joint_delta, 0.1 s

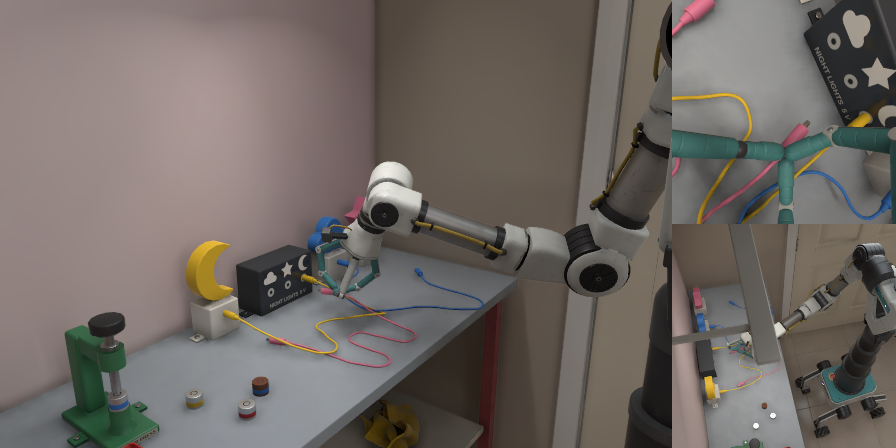R joints 16 11 -24 100 3 -85 89, 631 -189 34, 48 -4 -88, 38 -89 24, 3, tips 0 -6 166, 6 4 164, -7 6 168. Torso joints 471. Base. Camera 36 719 520, 52 -81 -29, -85 -53 -2

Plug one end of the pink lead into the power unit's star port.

R492479488506397552571497t500503498i501500501m505494495 B500500500
